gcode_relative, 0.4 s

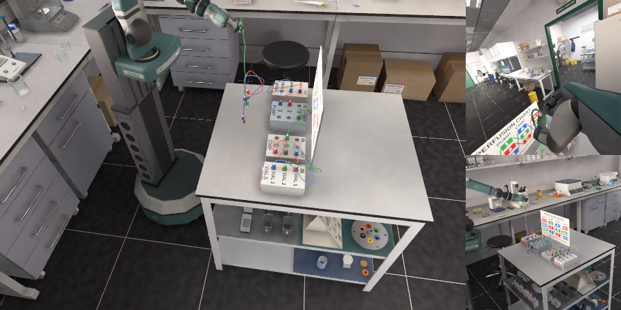R 552 -9 572, 67 49 -56, 61 -79 3, 2, tips 16 34 107, 18 56 109, 6 45 63. Base. Camera 1009 -1028 1173, -30 58 -76, 91 41 -5

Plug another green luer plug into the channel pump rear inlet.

G91 G1 X0.0 Y0.0 Z0.0 A0.0 B0.0 C0.0 S0.3
